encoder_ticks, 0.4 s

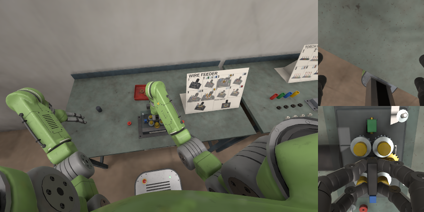R joints -22 -7 45 73 122 145 -36, 462 -44 133, 0 0 -100, -100 0 0, 8, tips 18 -10 146, 18 14 145, -18 14 146, -18 -10 146. L joints 34 -19 81 51 120 148 -154, 419 424 208, 0 0 -100, 49 -87 0, 126, tips 18 74 147, 18 -74 147, -18 -74 147, -18 74 147. Torso joints 847. Base. Head -8 58. Camera 101 -8 830, 52 -8 -85, -14 -99 0
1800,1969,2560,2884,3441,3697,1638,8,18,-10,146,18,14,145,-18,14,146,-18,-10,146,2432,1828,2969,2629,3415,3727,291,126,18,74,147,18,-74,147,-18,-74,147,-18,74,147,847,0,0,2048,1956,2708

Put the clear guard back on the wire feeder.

1802,1970,2552,2887,3448,3687,1643,0,18,11,134,18,-16,129,-18,-16,129,-18,17,131,2432,1827,2969,2629,3415,3728,291,126,18,74,147,18,-74,147,-18,-74,147,-18,74,147,848,0,0,2048,1955,2706
